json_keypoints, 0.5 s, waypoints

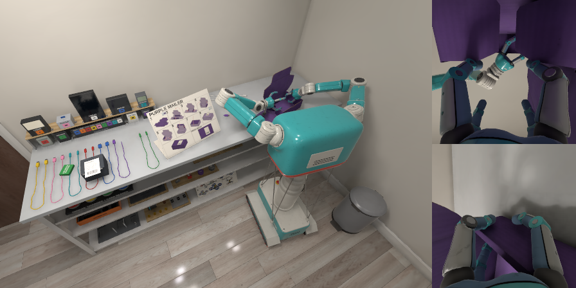R 561 -209 40, 67 16 -72, -73 36 -59, 42, tips 0 -28 123, 27 0 123, 0 27 123, -27 0 123. L 450 -36 115, 23 -97 -13, 65 25 -72, 100, tips 0 55 124, 53 0 123, 0 -58 123, -58 0 124. Base. Camera -615 736 973, 66 -19 -73, -28 -96 0
{"right": {"points": [481.2, -228.5, 126.5, 583.8, -219.8, 57.7, 539.1, -197.8, 21.4], "thumb": [0.0, -27.7, 123.2], "index": [26.8, 0.0, 123.2], "middle": [0.0, 27.4, 122.9], "ring": [-26.8, 0.0, 123.1]}, "left": {"points": [422.7, 80.3, 130.5, 489.1, -20.5, 71.8, 410.7, -50.6, 157.8], "thumb": [0.0, 55.5, 123.6], "index": [53.2, 0.0, 122.9], "middle": [0.0, -58.1, 123.3], "ring": [-58.3, 0.0, 123.7]}, "base": [0.0, 0.0, 0.000]}

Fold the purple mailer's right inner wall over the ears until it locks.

{"right": {"points": [482.2, -231.3, 128.4, 580.8, -223.6, 53.8, 534.9, -198.8, 21.1], "thumb": [0.0, -27.5, 123.2], "index": [27.3, 0.0, 123.3], "middle": [0.0, 27.3, 123.0], "ring": [-27.3, 0.0, 123.3]}, "left": {"points": [425.4, 79.7, 127.8, 490.0, -22.1, 68.4, 411.7, -51.0, 155.4], "thumb": [0.0, 57.1, 123.4], "index": [55.7, 0.0, 122.2], "middle": [0.0, -57.7, 123.4], "ring": [-58.0, 0.0, 123.7]}, "base": [-0.7, 0.0, 0.001]}
